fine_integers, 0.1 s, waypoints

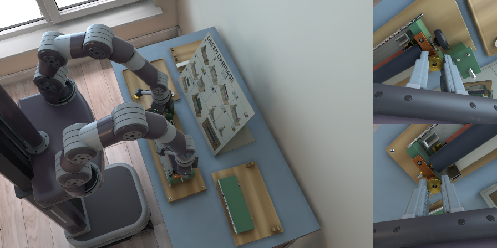R 416 -235 108, 0 0 -100, 43 90 0, 24. L 414 36 107, -2 1 -100, 67 74 -1, 24. Base. Camera 266 -747 1474, 14 45 -88, 94 -34 -2
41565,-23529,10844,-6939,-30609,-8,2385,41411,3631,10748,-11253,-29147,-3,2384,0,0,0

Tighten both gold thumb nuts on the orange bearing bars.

41448,-23508,10867,-20251,-24000,9,15,41564,3575,10795,-23526,-20608,159,28,8,-8,1
